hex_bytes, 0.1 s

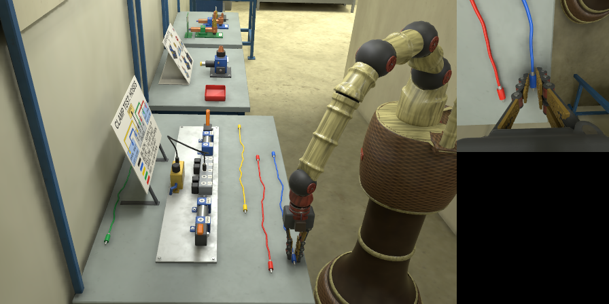R 242 1008 955, 0 100 -9, 100 0 1, 14. Base. Camera 1880, 1 54 84, 100 -3 0

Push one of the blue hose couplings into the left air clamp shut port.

80E7E072082C8017E0FFF800800800
